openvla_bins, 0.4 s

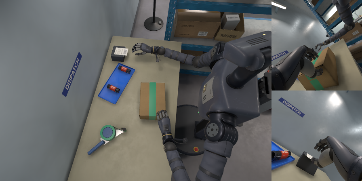R -7 -320 1301, -85 18 50, -53 -37 -76, 32, tips 15 23 124, 21 70 125, 4 70 125, -13 71 121, -27 72 110. L 194 174 1055, -4 -34 94, 14 93 34, 45, tips 15 -17 124, 21 -77 125, 4 -77 125, -12 -78 121, -28 -80 109. Base. Camera 1164, -7 -42 -91

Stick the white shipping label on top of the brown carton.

103 117 166 127 136 147 86 128 128 128 128 128 128 128 128 128 128 128 128 128 128 128 128 128 128 128 128 128 119 128 128 128 128 128 128 128 128 128 128 128 128 128 128 128 128 128 128
